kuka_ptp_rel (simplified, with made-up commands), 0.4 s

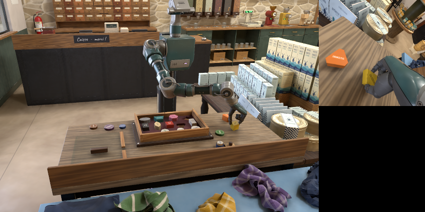R joints 60 -1 -65 64 64 -71 -27, 548 196 40, -2 -14 -99, 15 98 -14, 20, tips 15 23 124, 15 70 125, 7 44 66, -10 40 60, -21 40 54. Torso joints 744. Base. Camera 1646 -576 699, -88 26 -40, 28 96 1

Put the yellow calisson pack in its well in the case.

PTP_REL {A1 3.85, A2 2.77, A3 2.97, A4 9.37, A5 0.12, A6 -7.07, A7 9.64}
GRIP(4.8)
SET_middle({middle_x 0.0, middle_y 0.5, middle_z -2.6})
SET_ring({ring_x 0.0, ring_y 0.4, ring_z -1.1})
SET_little({little_x -0.6, little_y 1.7, little_z -2.8})
